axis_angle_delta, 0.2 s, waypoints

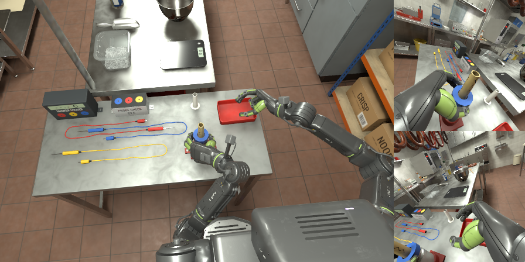R 544 -35 185, 1 83 -56, 100 -1 1, 45, tips 15 17 124, 24 77 126, 6 77 125, -10 40 66, -22 39 59. L 456 126 146, 81 -7 -58, -9 -100 0, 50, tips 15 -14 124, 23 -79 125, 6 -79 125, -10 -43 56, -22 -42 51. Base. Camera 66 168 995, 44 -3 -90, -10 -99 -1

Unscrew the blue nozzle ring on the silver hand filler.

right position: 0.0 0.0 0.0; rotation: -1.00 -0.05 -0.03 0.1; gripper: 4.5; thumb: 0.0 0.0 0.0; index: 0.0 0.0 0.0; middle: 0.0 0.0 0.0; ring: 0.0 0.0 0.0; little: 0.0 0.0 0.0
left position: 0.0 0.0 0.0; rotation: 0.10 0.10 -0.99 0.5; gripper: 5.3; thumb: 0.0 0.3 0.0; index: 0.0 -0.3 0.0; middle: 0.0 -0.2 0.0; ring: 0.0 0.0 0.0; little: 0.0 0.0 0.1
base: 0.0 0.0 0.0
